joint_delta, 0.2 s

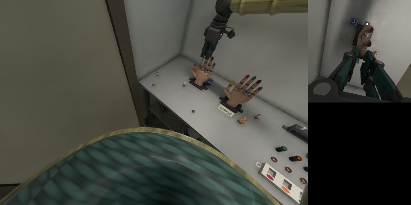R joints 123 21 59 91 -61 -74 -10, 785 -7 986, 3 -2 -100, -93 37 -4, 16. Torso joints 529. Camera 115 29 1366, 51 23 -83, 41 -91 0

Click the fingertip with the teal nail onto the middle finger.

R501502500501504499499484
